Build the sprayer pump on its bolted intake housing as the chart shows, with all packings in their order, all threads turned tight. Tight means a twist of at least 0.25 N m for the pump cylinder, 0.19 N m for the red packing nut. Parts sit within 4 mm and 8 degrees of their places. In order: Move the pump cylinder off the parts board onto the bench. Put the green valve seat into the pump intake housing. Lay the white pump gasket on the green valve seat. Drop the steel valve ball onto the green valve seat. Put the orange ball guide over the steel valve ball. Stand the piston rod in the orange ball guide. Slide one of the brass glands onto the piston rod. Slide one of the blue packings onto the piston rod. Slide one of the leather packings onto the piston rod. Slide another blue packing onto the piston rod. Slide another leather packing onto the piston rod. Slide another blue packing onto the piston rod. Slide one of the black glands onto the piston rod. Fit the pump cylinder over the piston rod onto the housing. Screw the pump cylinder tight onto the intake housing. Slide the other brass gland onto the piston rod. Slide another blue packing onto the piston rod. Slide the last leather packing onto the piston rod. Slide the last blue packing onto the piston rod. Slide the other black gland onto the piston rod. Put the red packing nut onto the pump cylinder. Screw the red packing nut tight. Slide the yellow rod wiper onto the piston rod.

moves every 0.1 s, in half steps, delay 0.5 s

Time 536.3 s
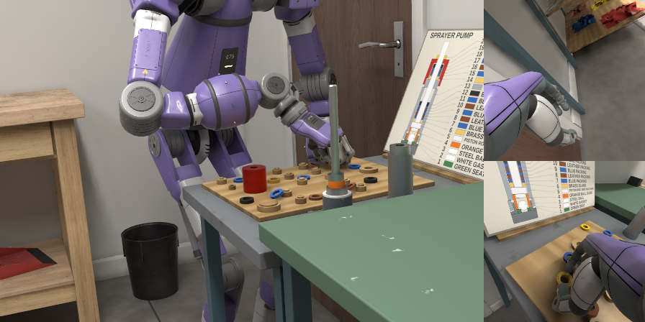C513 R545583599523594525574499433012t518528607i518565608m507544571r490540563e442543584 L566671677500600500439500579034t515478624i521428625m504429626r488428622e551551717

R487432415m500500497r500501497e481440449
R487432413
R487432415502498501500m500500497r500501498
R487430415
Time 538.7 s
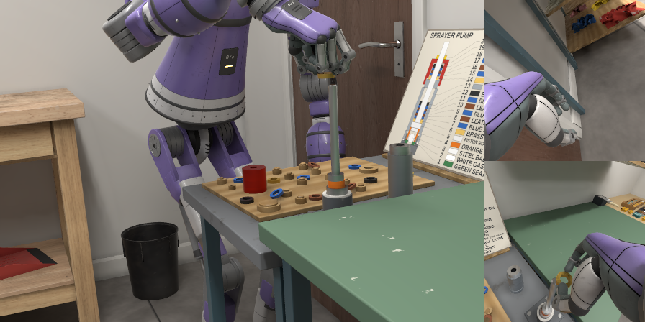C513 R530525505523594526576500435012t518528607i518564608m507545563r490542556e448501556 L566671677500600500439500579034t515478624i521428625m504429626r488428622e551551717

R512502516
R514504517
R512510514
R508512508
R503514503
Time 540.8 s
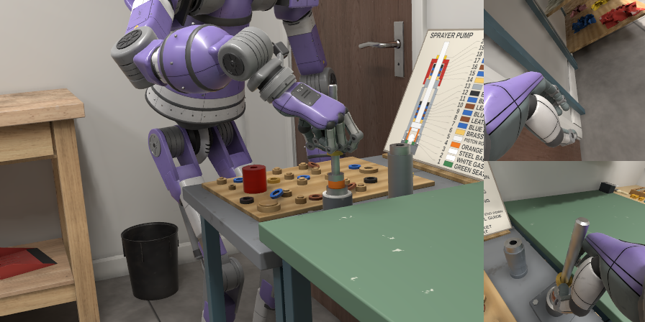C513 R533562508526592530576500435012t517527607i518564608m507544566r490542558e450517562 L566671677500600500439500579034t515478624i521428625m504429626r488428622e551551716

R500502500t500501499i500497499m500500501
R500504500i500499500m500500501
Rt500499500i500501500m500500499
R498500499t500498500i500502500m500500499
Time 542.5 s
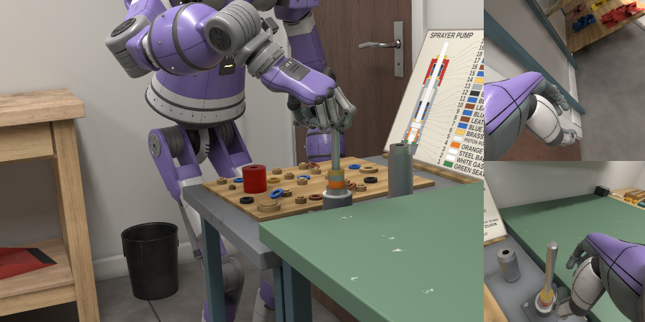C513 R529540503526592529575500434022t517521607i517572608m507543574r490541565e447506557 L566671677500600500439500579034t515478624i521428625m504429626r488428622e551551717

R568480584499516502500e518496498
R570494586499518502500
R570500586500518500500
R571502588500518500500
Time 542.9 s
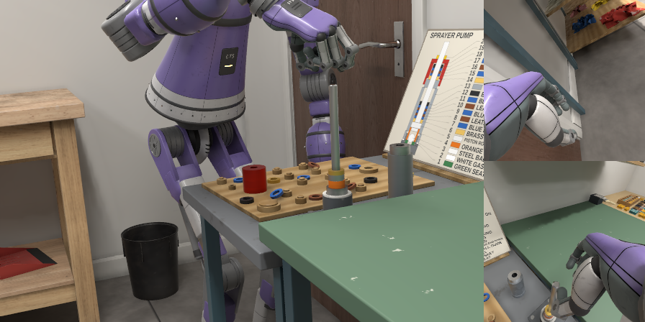C513 R533520509527592527571500430022t517521607i517572608m507543574r490540566e447500555 L566671677500600500439500579034t515478624i521428625m504429626r488428622e551551717

R571510588500518502500
R565528581499518502500
R557552573499516502500
R541580552498510500500
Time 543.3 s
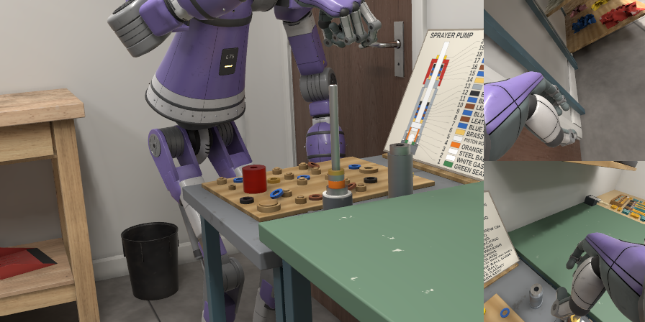C513 R549515528529593522561500421022t517521607i517572608m507543574r490540566e453500555 L566671677500600500439500579034t515478624i521428625m504429626r488428622e551551717

R526596529500506500500e509544518
R512608514500504500500e494546518
R504612507e488548519
R501616504500502500500e489550521
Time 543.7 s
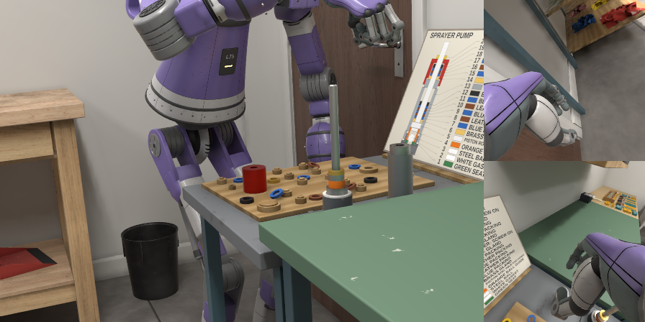C513 R563521545530594518551500414022t517521607i517572608m507543574r490540566e466504557 L566671677500600500439500579034t515478624i521428625m504429626r488428622e551551717

R503610503e491546523
R503612503500502500500e496546526
R503610503e498544527
R503604503e500540527
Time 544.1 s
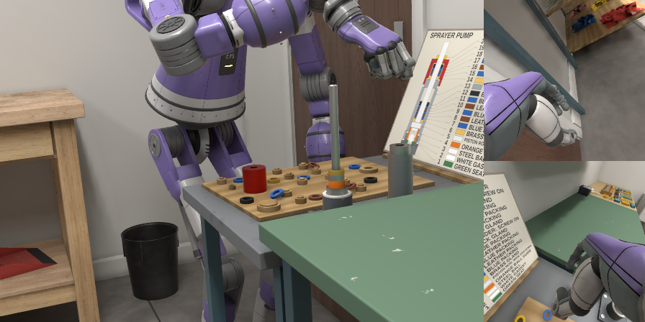C513 R567540549530594516548500412022t517521607i517572608m507543574r490540566e466514561 L566671677500600500439500579034t515478624i521428625m504429626r488428622e551551717

R500588502e504532524
R500570502e503526520
R500550500e503518514
R500528500500502500500
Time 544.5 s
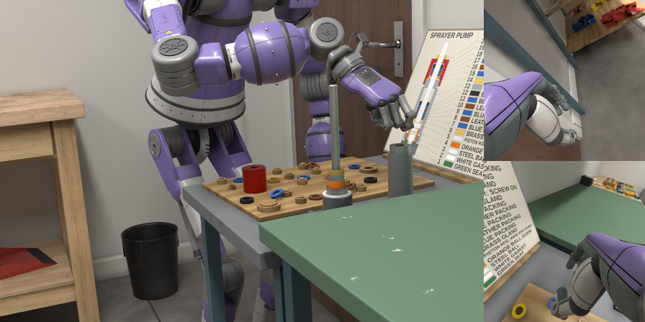C513 R567566550530594516547500412022t517521607i517572608m507543574r490541566e465524567 L566671677500600500439500579034t515478624i521428625m504429626r488428622e551551717

R500506500
hold
hold
R500508500t500503500i500497500
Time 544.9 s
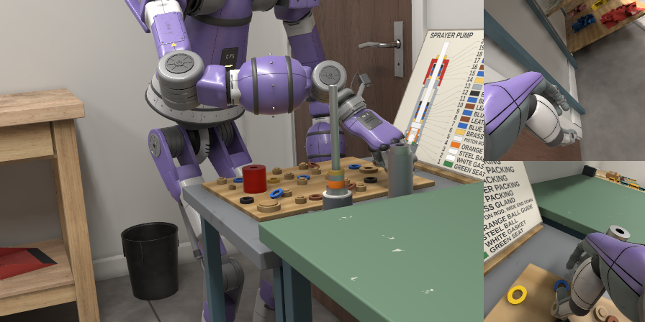C513 R568581550530594516547500412022t517521607i517572608m507543574r490541566e466529571 L566671677500600500439500579034t515478624i521428625m504429626r488428622e551551717

R500514500t500505500i500495500
R500512500i500495500
Ri501495500
Ri501495500
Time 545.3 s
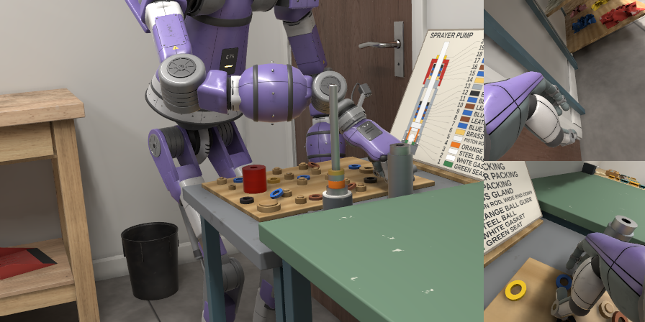C513 R568583550530594516546500411021t517521607i517572608m507543574r490541566e466530571 L566671677500600500439500579034t515478624i521428625m504429626r488428622e551551717

Rt501502500i501495500
Rt501503500i501495500
Rt500501499i500499499
Ri500497498m500500499
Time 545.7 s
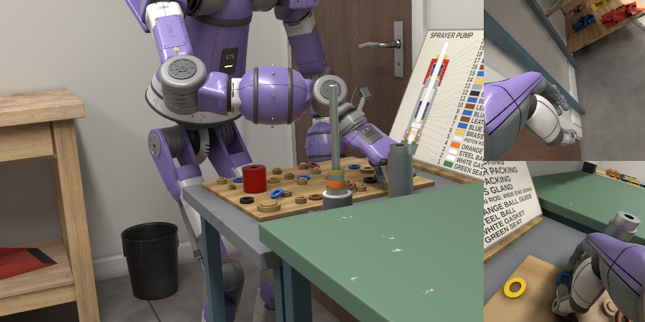C513 R568585550530594516546500411014t517526607i517567608m507543574r490541566e467530572 L566671677500600500439500579034t515478624i521428625m504429626r488428622e551551717

R500500500t500504497i501495497m500500497r500500497
R500488500t500505497i501494497
R500472498t500506497i501493497m500500497r500500497
R493444489500498500500m500500497r500500497
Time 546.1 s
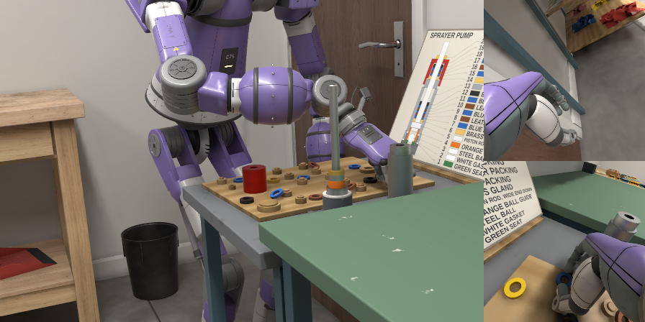C513 R568585550530594516546500411012t517527607i518563608m507543574r490541566e467530572 L566671677500600500439500579034t515478624i521428625m504429626r488428622e551551717

R485422479500496500500t499505498m500500497r500500497
R476406469500494500500m500500497r500500497e471454464
R471406466500492500500e468448463
R471402464500492500500m500500497r500501497e469446464
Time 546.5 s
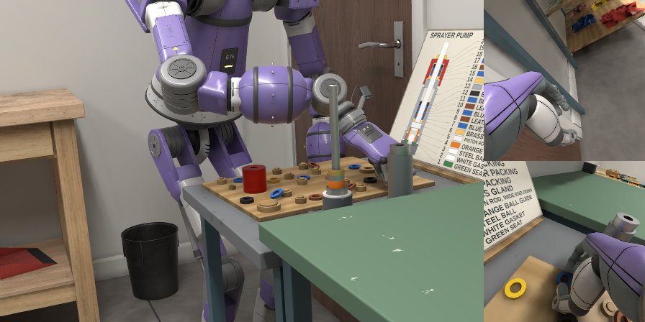C513 R568582550530594516546500411011t518527607i518564608m507543571r490541563e466530571 L566671677500600500439500579034t515478624i521428625m504429626r488428622e551551717

R468402463500492500500
R468400463500492500500m500500497r500501498
R468402463500492502500
R470400460502492501500m500501498r500501499
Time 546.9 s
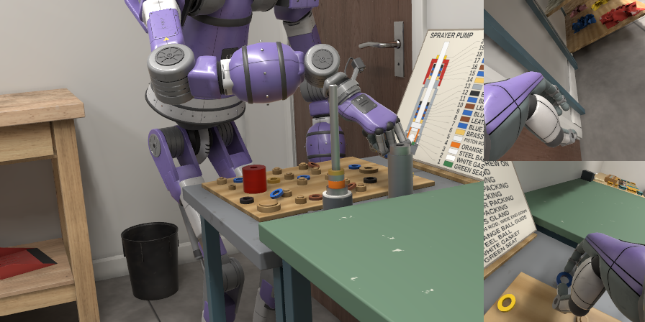C513 R563564544530594517549500413011t517527607i518564608m507543568r490541560e461521564 L566671677500600500439500579034t515478624i521428625m504429626r488428622e551551717

R468406461502492500500
R461410450500492500500
R453424442500488500500e472454486
R444452431500486500500e467464492
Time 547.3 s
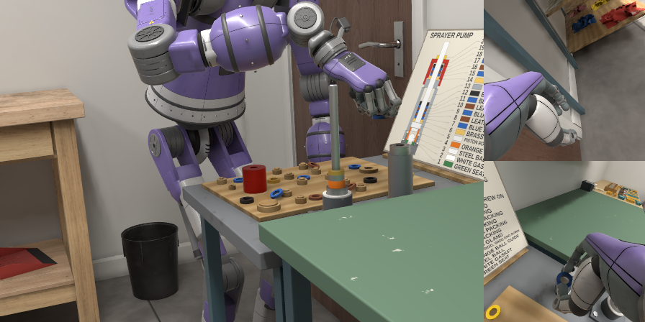C513 R556543537529594518554499416011t517527607i518564608m507544564r490542557e455511559 L566671677500600500439500579034t515478624i521428625m504429626r488428622e551551717

R435478421500486500500
R432502418500484500500
R435518419500484500500
R447522435500488500500
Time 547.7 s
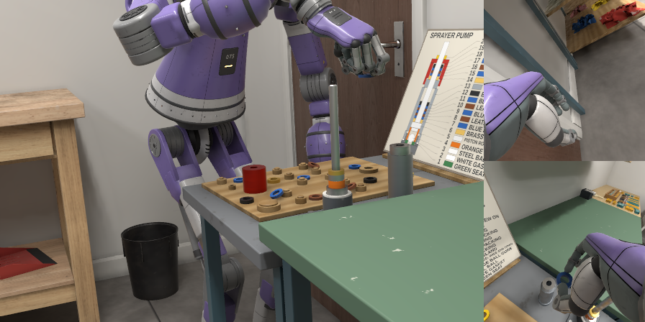C513 R548525527527594520560500420012t517527607i518564608m507544563r490543556e450501555 L566671677500600500439500579034t515478624i521428625m504429626r488428622e551551717

R462516454498492500500
R480508476
hold
hold
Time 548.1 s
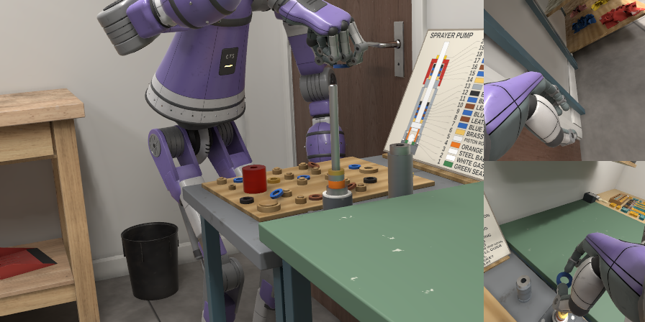C513 R534524510525594524568500427012t517527607i518564608m507544563r490543556e444499555 L566671677500600500439500579034t515478624i521428625m504429626r488428622e551551717

R508500508
R514502515
R518504516
R516506515
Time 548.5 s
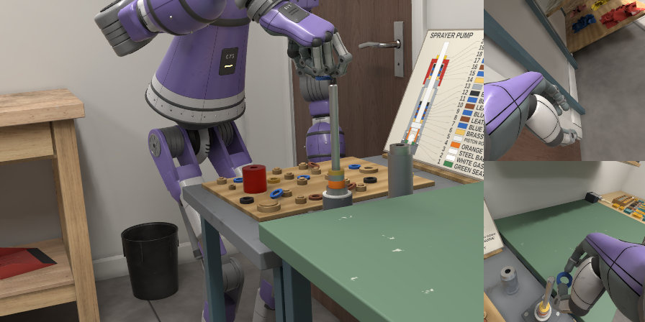C513 R529526504524594524571500430012t517527607i518564608m507544563r490543556e444499555 L566671677500600500439500579034t515478624i521428625m504429626r488428622e551551717

R511510512
R505512505
R500514500
R500516500502498500500
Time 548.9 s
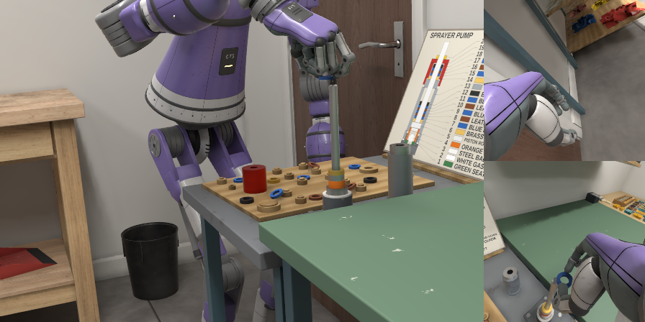C513 R531526507524594524571500429012t517527607i518564608m507544563r490543556e444499555 L566671677500600500439500579034t515478624i521428625m504429626r488428622e551551717

R500524500
R500536500
R500554500503500497500
R500570500507500494500e494526510
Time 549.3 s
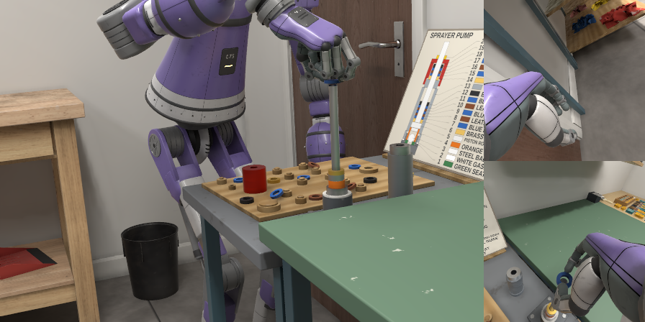C513 R533529508524594524571500430012t517527607i518564608m507544563r490543556e445501556 L566671677500600500439500579034t515478624i521428625m504429626r488428622e551551717

R500582500505500495500e497530511
R500586498e501532512
R500586500
R500582500
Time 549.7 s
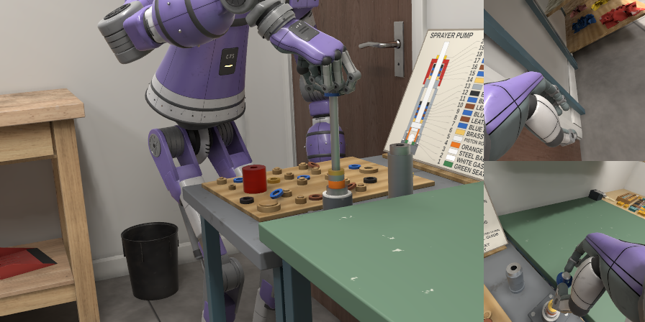C513 R533536508525593526571500430012t517527607i518564608m507544563r490543556e445504557 L566671677500600500439500579034t515478624i521428625m504429626r488428622e551551717

R500562500
R500538500
R500516500
R500506500
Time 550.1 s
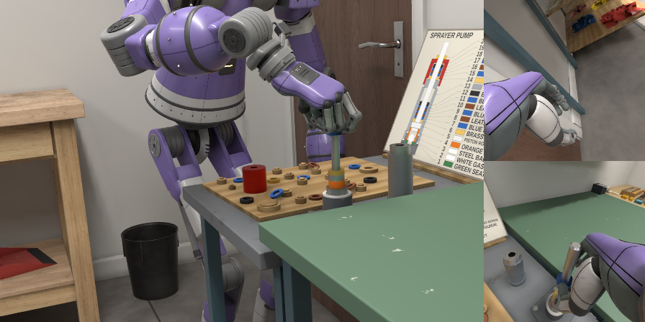C513 R533553508527592528572500430012t517527607i518564608m507544563r490543556e445510559 L566671677500600500439500579034t515478624i521428625m504429626r488428622e551551717

hold
hold
R500502500t499504498i501494498
R500504500t499501499i500498499
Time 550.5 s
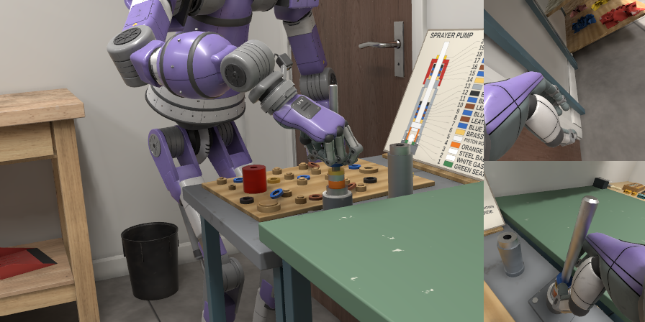C513 R533563508527592528571500430012t517527607i518564608m507544563r490543556e447514560 L566671677500600500439500579034t515478624i521428625m504429626r488428622e551551717

Rt500499500i500501500
Rt500498500
R492498492t500497500i500502500
R482496484t500495500i499507500m500499504r500499503
R465492476t500495500i499507500m500499507r500499505
R451492477i499505499m500499507r500499505
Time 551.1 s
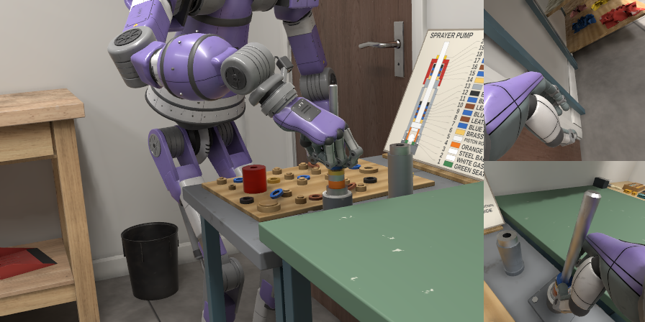C513 R533563508527592527571500430012t517527607i517564608m507544563r490543556e447514561 L566671677500600500439500579034t515478624i521428625m504429626r488428622e551551717

R431500496500502500500t500499499m500500506r500499506
R422512525m500500504r500499505
R440526558498502500500e409498522
R466534580499502502500m500500502
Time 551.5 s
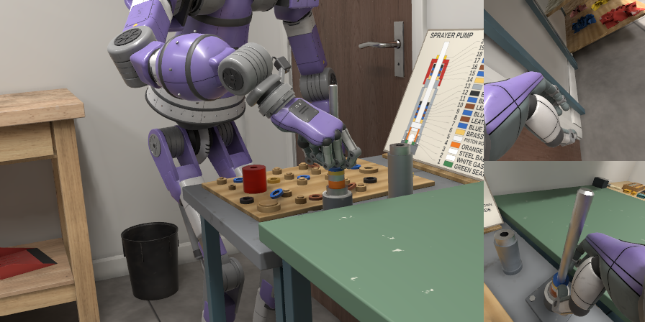C513 R530563506527592528572500430018t517523607i517569608m507544565r490542558e446514560 L566671677500600500439500579034t515478624i521428625m504429626r488428622e551551717

R486540596499502502500
R499540597499502502500
R517540593499502502500
R533538585499502502500
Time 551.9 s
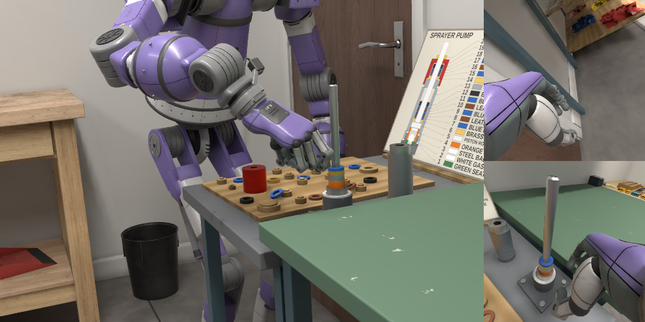C513 R516564507527593527571500429021t517521606i517572608m507543573r490540565e430513563 L566671677500600500439500579034t515478624i521428625m504429626r488428622e551551717

R556534558
R567532531
R550532510
R524534504
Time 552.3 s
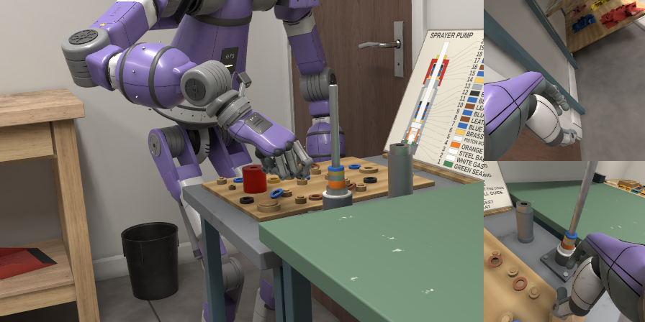C513 R514572527526594524569500428021t517521606i517572607m507543574r490540566e420514568 L566671677500600500439500579034t515478624i521428625m504429626r488428622e551551716

R504522501
R500510500
hold
hold
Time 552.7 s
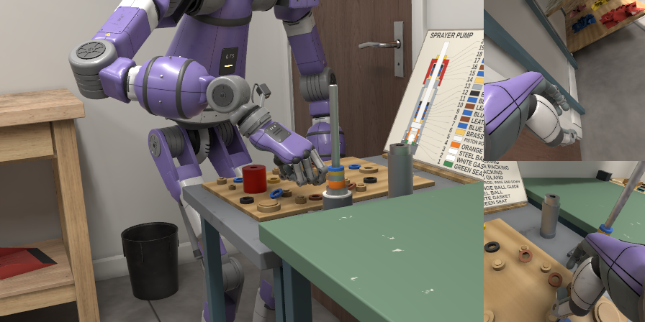C513 R526579537525594524569500428021t517521606i517572607m507543574r490540566e428522569 L566671677500600500439500579034t515478624i521428625m504429626r488428622e551551716

R500506498t500503500i500497500
R500514498t500505500i501495500
R500512500
Rt500503500i500495500
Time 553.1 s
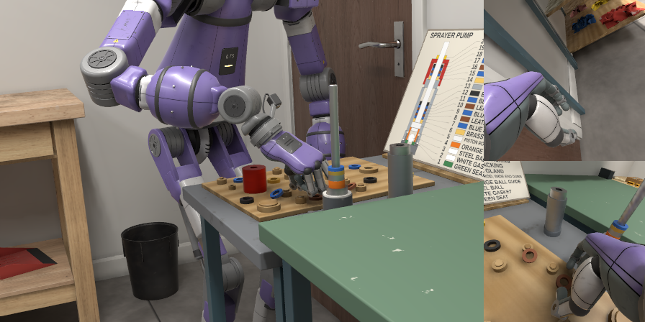C513 R527583537525594524569500428021t517521606i517572607m507543574r490540566e429523570 L566671677500600500439500579034t515478624i521428625m504429626r488428622e551551716

Rt500502500i500495500
Rt500502500i500495500
Rt500502500i500495500
Rt500500499i500499499
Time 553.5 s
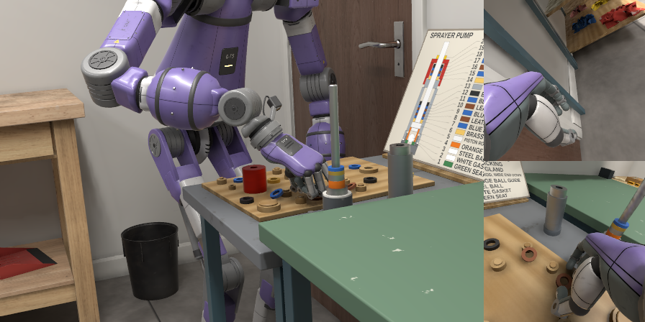C513 R527585537525594524569500427015t517525606i517568607m507543574r490540566e430524570 L566671677500600500439500579034t515478624i521428625m504429626r488428622e551551716

Rt500503498i500497498m500500498r500500499
R500498500t500505498i501496497m500500497r500500497
R500486500i501495498m500500497
R500468498t500505498i501493497m500500497r500500497
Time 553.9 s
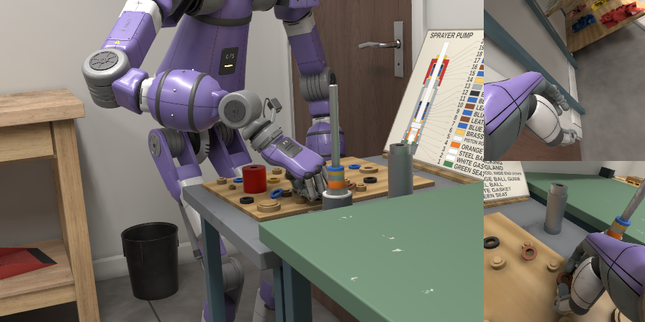C513 R527585537525594524569500427012t517527607i518564608m507543574r490540566e430524570 L566671677500600500439500579034t515478624i521428625m504429626r488428622e551551716

R494438493m500500497r500500497
R485412489m500500497e477454481
R478394485m500500497r500500497e472444478
R475388481
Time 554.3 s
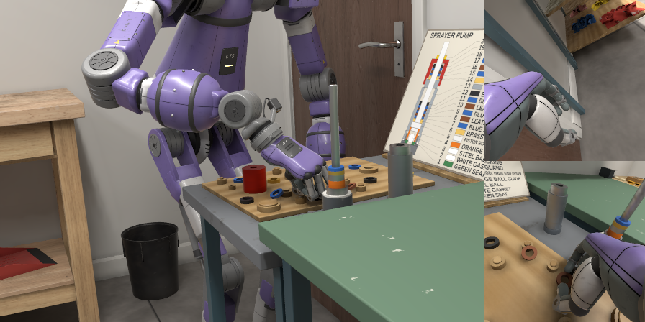C513 R527584537525594524569500428011t517528607i518564608m507543572r490540564e429524570 L566671677500600500439500579034t515478624i521428625m504429626r488428622e551551716

R475386481m500500497r500501497
R477388481
R478388477m500500497r500501498
R484392469
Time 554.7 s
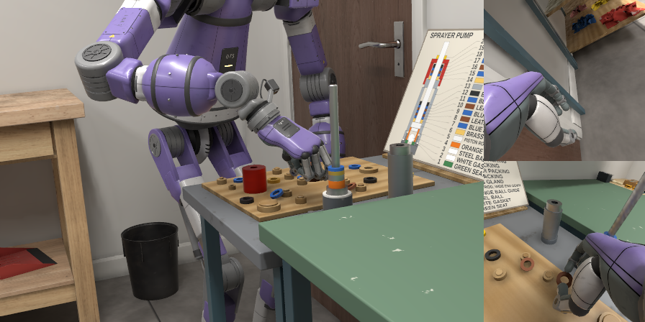C513 R525570535525594523569500427011t517528607i518564608m507543568r490541561e425516567 L566671677500600500439500579034t515478624i521428625m504429626r488428622e551551716

R498404451500498502500m500501498r499501499
R518420430
R538450412500496500500
R549476408
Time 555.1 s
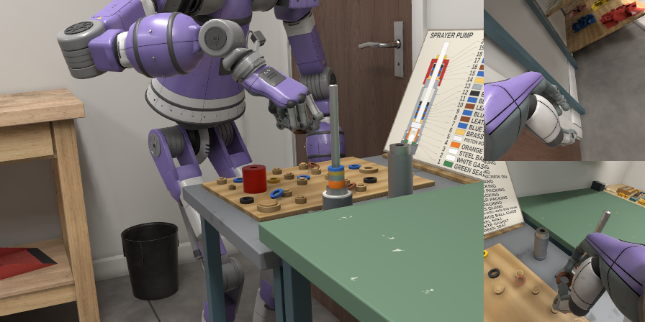C513 R519543531525594523569500427011t517528607i518564608m507543565r490542557e420506564 L566671677500600500439500579034t515478624i521428625m504429626r488428622e551551717

R548494420500496500500
R535500442
R519502469
hold
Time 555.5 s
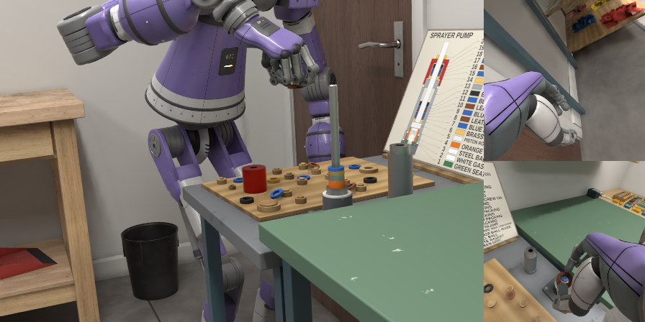C513 R522527517524594524570500429012t517528607i518564608m507544563r489542556e430502559 L566671677500600500439500579034t515478624i521428625m504429626r488428622e551551717

hold
hold
hold
R508502506501500498500e496496499
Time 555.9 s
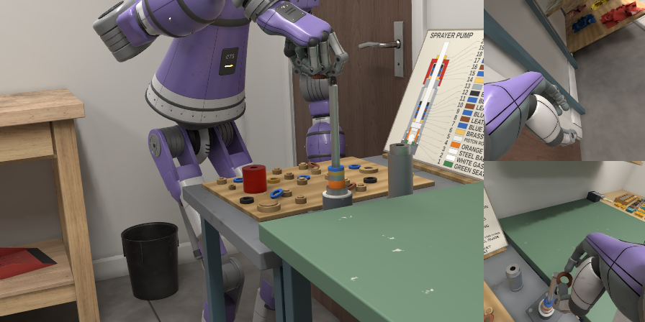C513 R529526505524594525572501430012t517528607i518564608m507544563r489542556e445501556 L566671677500600500439500579034t515478624i521428625m504429626r488428622e551551717

R514504513505500495500e498500500
R514506517505500495500
R514506515505500495500
R510510508
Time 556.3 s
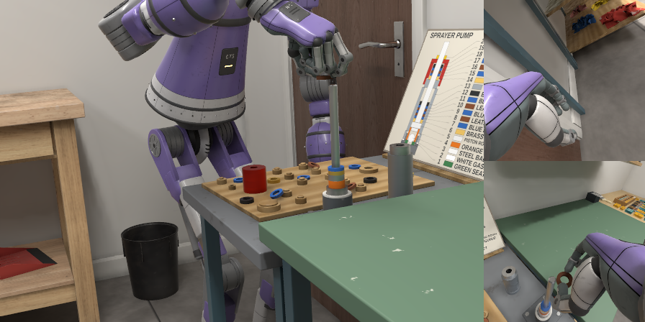C513 R529526505524594525571500430012t517528607i518564608m507544563r489542556e445501556 L566671677500600500439500579034t515478624i521428625m504429626r488428622e551551717

R505512503
R500514502
R498516500
R500524500
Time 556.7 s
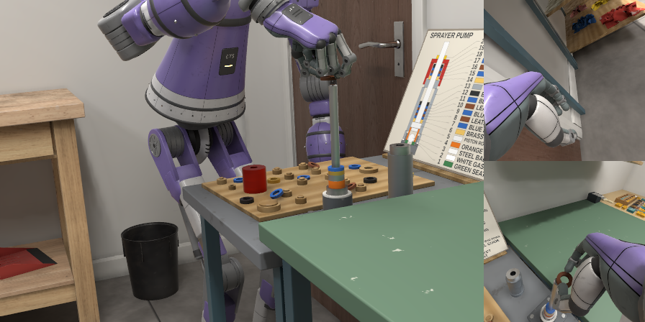C513 R532526507527592527571500430012t517528607i518564608m507544563r489542556e445502556 L566671677500600500439500579034t515478624i521428625m504429626r488428622e551551716

R500536500
R500552500
R500566498
R500580500
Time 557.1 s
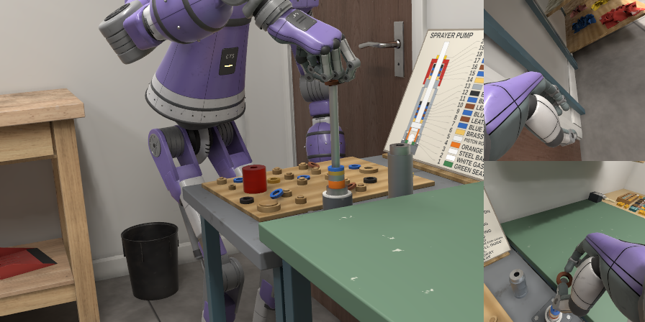C513 R533529508528592528571500430012t517528607i518564608m507544563r489542556e445503556 L566671677500600500439500579034t515478624i521428625m504429626r488428622e551551716

R500586500
R500584500
R502576500
R502560500
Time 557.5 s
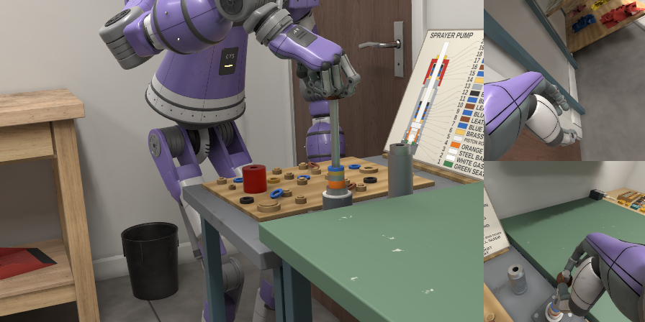C513 R533539508528592528571500430012t517528607i518564608m507544563r489542556e445507558 L566671677500600500439500579034t515478624i521428625m504429626r488428622e551551716

R500536500
R498518500
hold
hold
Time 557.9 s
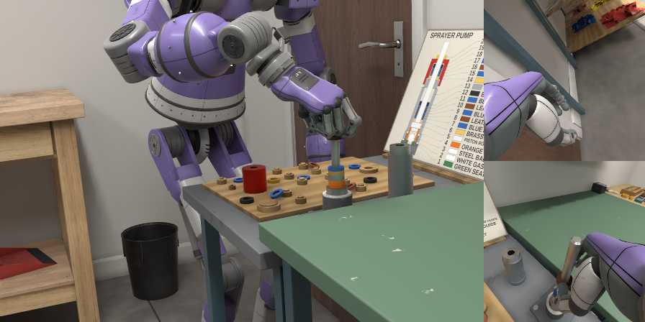C513 R533557508528592528571500430012t517528607i518564608m507544563r489542556e446514561 L566671677500600500439500579034t515478624i521428625m504429626r488428622e551551716

R502500500t500504498i501495498
R502502500t500501499i500498499
R500504500t500499500i500501500
R498502499t500498500
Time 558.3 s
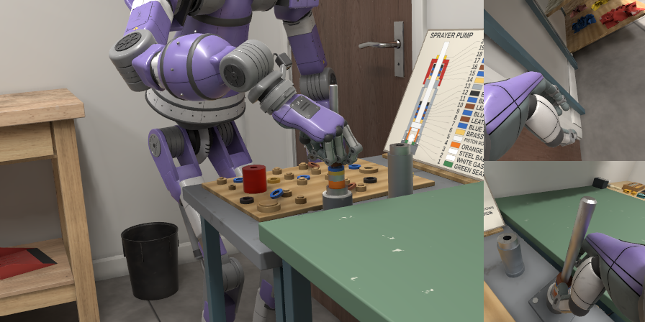C513 R533562508528592528571500430012t517528607i518564608m507544563r489542556e447516561 L566671677500600500439500579034t515478624i521428625m504429626r488428622e551551716

R492498492t500497500i500502500
R479494482t499494500i499507500m500499504r500499503
R459492477500496500500i499507500m500499507r501498506
R440492482500492500500m500498507r501498507e466486496
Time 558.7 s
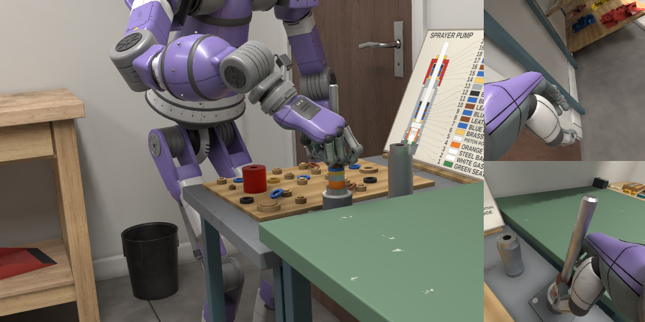C513 R533562508528592528571500430012t518528607i518565608m507544563r489542556e447516561 L566671677500600500439500579034t515478624i521428625m504429626r488428622e551551716

R428498507500482500500m500500506r500499506
R427504537498472500500m500501505r500500504
R450508564498466500500
R472508579500464500500
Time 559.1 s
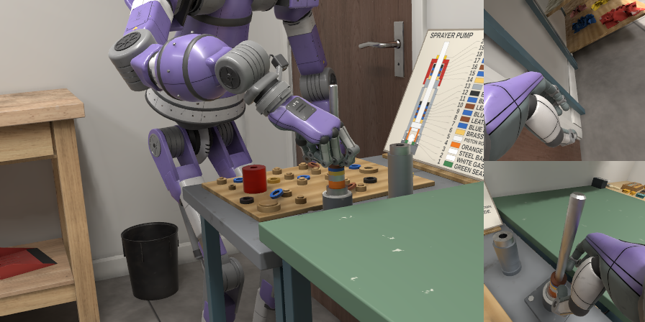C513 R529561505527592528572500431020t517522607i517570608m507543567r490541559e446515561 L566671677500600500439500579034t515478624i521428625m504429626r488428622e551551716

R486508588500462500500r500500501
R493508590498462500500
R496510592499462502500
R497510589500462502500t500501500
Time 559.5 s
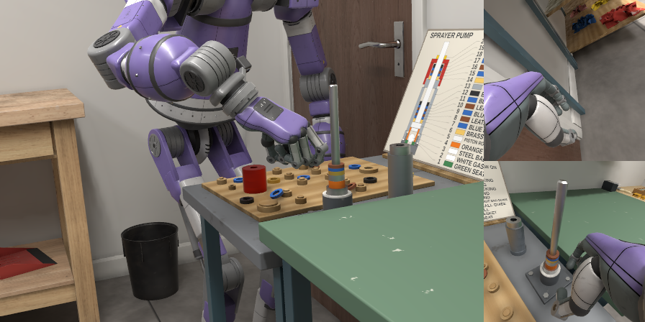C513 R514562513521592532585499447022t517521607i517572608m507544574r490540565e434515563 L566671677500600500439500579034t515478624i521428625m504429626r488428622e551551717

R497508589500462500500
R497508589500462500500e485500506
R498508591500460500500e489500505
R498510591500460500500
